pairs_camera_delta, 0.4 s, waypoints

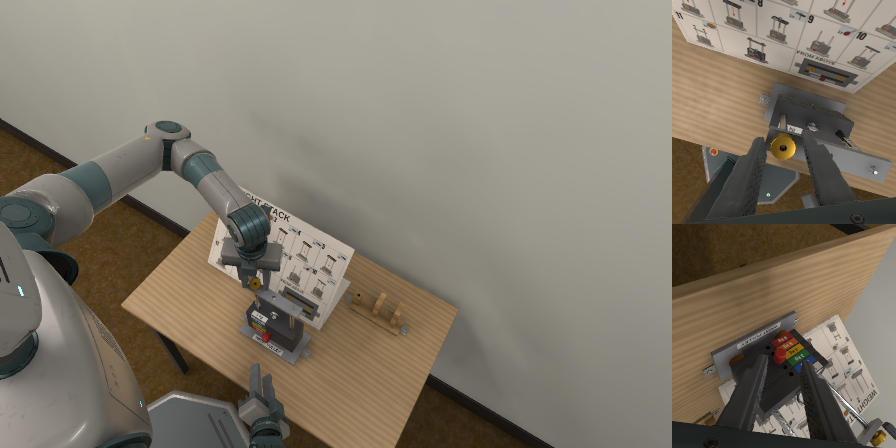R -189 380 1150, -20 -40 89, -55 -71 -44, 37. L -199 147 1128, -9 56 82, 99 13 3, 41. Base. Camera 2047, 9 -56 -83

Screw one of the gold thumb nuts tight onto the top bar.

R: position x=+0 y=+0 z=+0 | L: position x=+0 y=+0 z=+0 rotation rx=+0.5 ry=-0.4 rz=-0.1 grip=-23 | base forward=+0 left=+0 turn_left=+0.0
